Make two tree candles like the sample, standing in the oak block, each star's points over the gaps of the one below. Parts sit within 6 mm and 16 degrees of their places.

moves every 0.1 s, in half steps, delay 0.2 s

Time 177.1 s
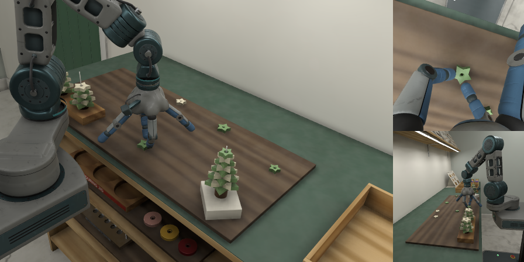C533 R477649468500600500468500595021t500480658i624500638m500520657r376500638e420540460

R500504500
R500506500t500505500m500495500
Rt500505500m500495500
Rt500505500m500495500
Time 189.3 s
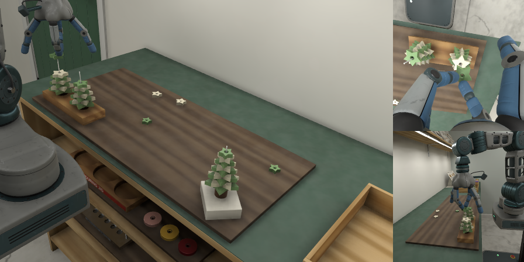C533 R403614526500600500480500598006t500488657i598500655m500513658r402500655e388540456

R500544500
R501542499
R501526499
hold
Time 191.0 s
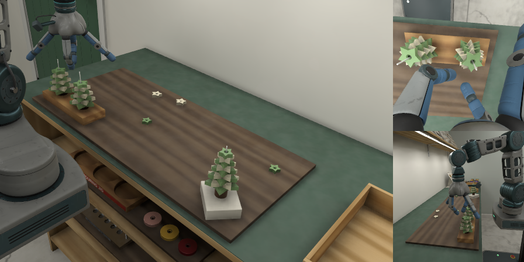C533 R417623529500600500493500600018t500481657i623500639m500518657r376500638e395541464

R601514519500528500500
R599524519501528499500
R600532521501528499500
R596542519501528499500
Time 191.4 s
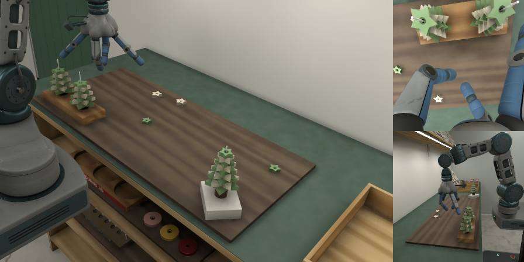C533 R439625533500600499513501599018t500481657i624500638m500518657r376500638e406544474

R592548518501526499500
R590552517501526499500
R589552518501526499500
R583552516501526499500
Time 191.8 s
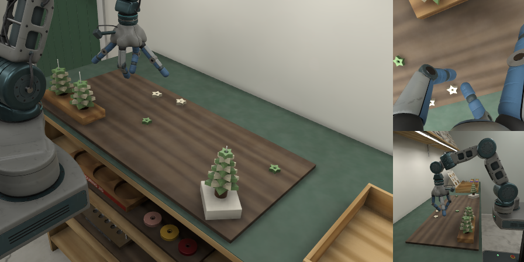C533 R459634537500600499533501594018t500481657i624500638m500519657r376500638e420549483

R571548513501524499500
R547544510503516500500
R524538506
R509522502
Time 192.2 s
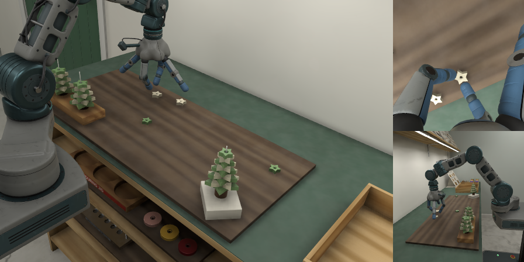C533 R477646541500600500551501586018t500481657i624500638m500519657r376500638e433555490

hold
hold
hold
R500502500t500505500m500496500
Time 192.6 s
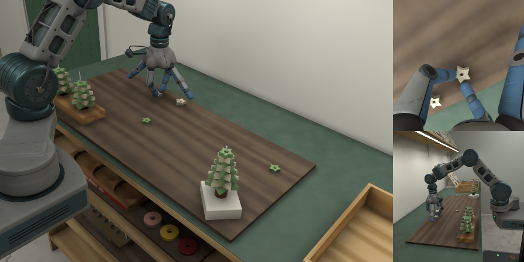C533 R478649541500600500551500586018t500481657i624500638m500519657r376500638e434556491

R500506500
Rt500505500m500496500
Rt500505500m500496500
Rt500505500m500496500
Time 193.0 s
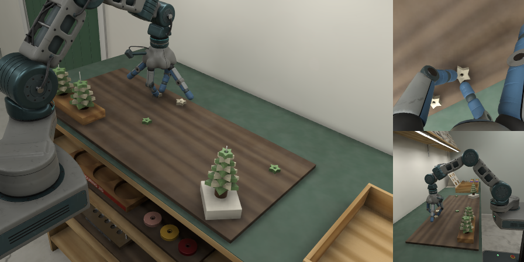C533 R478650541500600500551500586011t500486657i624500638m500515657r376500638e434557491

Rt500505500m500496500
Rt500505500m500496500
Rt500502498m500496498
Rt500507495i497500502m500489493r503500503
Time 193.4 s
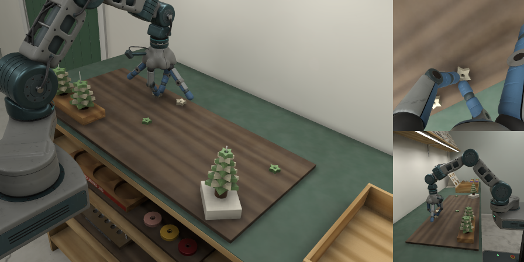C533 R478650541500600500551500586002t500491658i624500638m500512658r376500638e434556491

R500500500t500511492i494500506m500482488r507500506
R496484496t500513492i493500506m500481488r507500506
R487466491i493500505r507500506
R465448476500498500500i493500505r507500505e458476472
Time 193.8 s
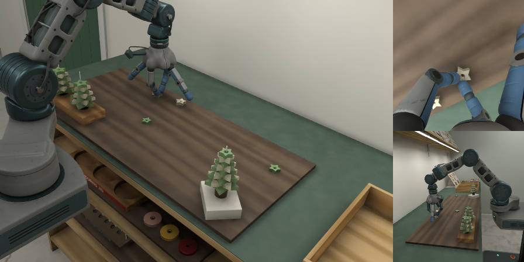C533 R478649541500600500551500586003t500491657i619500643m500513657r381500643e434556490

R443436462497496500500i493500505r507500505
R431428454499496499500i493500505r507500505
R431428451500496500500i493500505r507500505
R432426450499496501500i493500504r507500504
